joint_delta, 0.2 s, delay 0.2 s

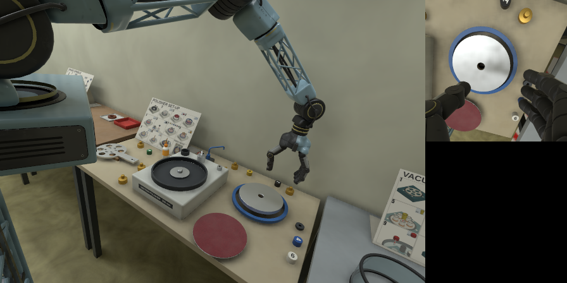R joints -15 67 -27 75 37 49 28, 850 -3 202, -4 4 -100, 62 -79 -6, 90, tips 0 -58 176, 30 55 178, 0 55 178, -30 55 178. Torso joints 759. Base. Camera 162 -456 630, 52 75 -41, 85 -51 13

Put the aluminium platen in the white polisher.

R499496499502499502501501t500500500i500501500m500501500r500501500 T459 B500500500
